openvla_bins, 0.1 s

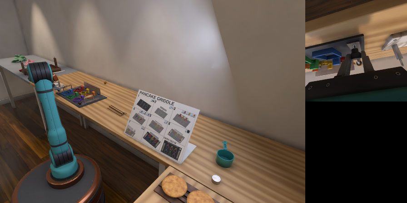R -888 -120 1687, 47 37 80, -76 -30 58, 28. Base. Camera 695, 3 -90 -43

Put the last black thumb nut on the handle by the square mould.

128 130 129 128 128 128 0 128 128 128
